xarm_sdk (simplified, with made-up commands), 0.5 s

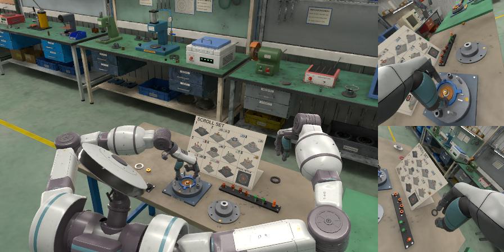R 733 -523 275, -1 0 -100, 92 39 -1, 21, tips 22 37 154, 34 79 155, 9 79 155. L 682 -82 85, -1 0 -100, -43 90 0, 33, tips 22 -21 153, 22 -94 154, 8 -54 92. Base. Camera -525 -457 1104, 83 25 -50, 29 -96 0
right.set_servo_cartesian([733.3, -523.2, 274.7, -179.6, 0.0, 112.7])
right.set_gripper_position(152)
right.move_thumb(21.6, 37.3, 153.5)
right.move_index(33.6, 78.8, 154.9)
right.move_middle(8.9, 79.1, 154.7)
left.set_servo_cartesian([682.2, -82.3, 84.9, -179.9, -0.4, -154.8])
left.set_gripper_position(236)
left.move_thumb(21.6, -20.9, 153.1)
left.move_index(22.2, -94.3, 154.4)
left.move_middle(8.4, -54.4, 92.0)
base.move(0.0, 0.0, 0.0)

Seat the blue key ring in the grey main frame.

right.set_servo_cartesian([733.4, -522.8, 274.4, -179.5, 0.0, 112.7])
right.set_gripper_position(150)
right.move_thumb(21.5, 37.5, 153.5)
right.move_index(33.7, 78.7, 154.9)
right.move_middle(8.9, 79.4, 154.7)
left.set_servo_cartesian([682.2, -82.4, 74.8, -180.0, -0.3, -155.1])
left.set_gripper_position(259)
left.move_thumb(21.4, -18.6, 153.2)
left.move_index(22.2, -96.9, 154.5)
left.move_middle(8.4, -54.0, 93.1)
base.move(0.0, -0.1, 0.0)
